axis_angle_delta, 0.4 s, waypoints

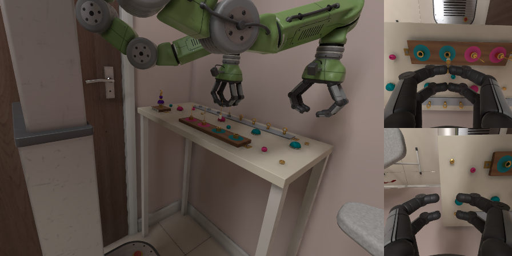R 455 -339 135, 0 0 -100, 0 100 0, 28, tips 18 -22 131, 18 22 130, -18 22 130, -18 -22 130. L 408 -67 104, 0 0 -100, 1 100 0, 0, tips 18 7 130, 18 -8 130, -18 -7 130, -18 7 130. Base. Camera -159 -523 257, 63 70 -32, 76 -65 7

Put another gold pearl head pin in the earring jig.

right position: 0.0 0.0 0.0; gripper: 2.8; thumb: 0.0 -0.1 0.0; index: 0.0 0.0 0.0; middle: 0.0 0.0 0.0; ring: 0.0 0.0 0.0
left position: -0.3 -0.3 -0.8; rotation: -0.73 0.68 -0.10 0.4; thumb: 0.0 -0.1 -0.1; index: 0.0 0.1 -0.1; middle: 0.0 0.2 -0.1; ring: 0.0 -0.2 -0.1
